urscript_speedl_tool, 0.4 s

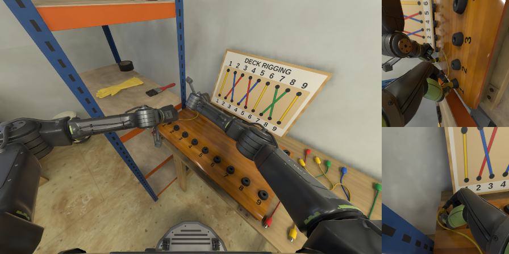R 42 444 653, -32 68 66, 89 -3 46, 1, tips 16 36 123, 16 60 125, 6 45 63, -10 42 56, -22 41 51. L -117 442 487, -31 68 66, -92 -3 -40, 1, tips 15 -36 123, 16 -59 126, 7 -45 63, -10 -43 56, -22 -42 51. Base. Head 0 46. Camera 527, 0 72 69, 100 0 0

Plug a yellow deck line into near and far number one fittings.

speedl(in_tool([0.032, 0.000, -0.027, 0.01, -0.02, 0.01]), a=5) # right
rq_move(243) # right
set_thumb([-0.009, -0.091, 0.044]) # right
set_index([-0.020, 0.096, 0.051]) # right
set_middle([0.000, 0.000, 0.000]) # right
set_ring([0.001, -0.003, 0.001]) # right
set_little([-0.002, 0.000, 0.000]) # right
speedl(in_tool([-0.002, -0.006, 0.002, 0.00, 0.00, 0.00]), a=5) # left
rq_move(241) # left
set_thumb([-0.004, 0.092, 0.043]) # left
set_index([-0.020, -0.103, 0.055]) # left
set_middle([0.000, 0.000, 0.000]) # left
set_ring([0.000, 0.000, 0.000]) # left
set_little([0.000, 0.000, 0.000]) # left
set_base([0.000, 0.000, 0.000])
set_head([0.00, 0.00])
